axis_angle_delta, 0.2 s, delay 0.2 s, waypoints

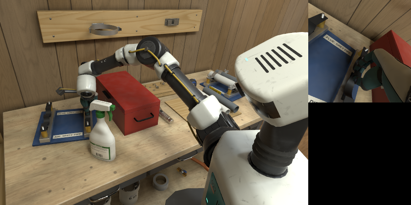R 492 -592 74, 0 -2 -100, 21 -98 2, 12, tips 14 32 124, 24 59 125, 7 59 125, -10 43 56, -22 42 51. Base. Camera 267 247 666, -10 -84 -53, -99 6 8

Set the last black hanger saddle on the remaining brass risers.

position: 0.0 0.0 0.0; gripper: 2.9; thumb: 0.0 -0.8 0.0; index: 0.0 0.9 0.0; middle: 0.0 0.9 0.0; ring: 0.1 -0.2 0.2; little: 0.0 0.0 0.2
base: 0.0 0.0 0.0
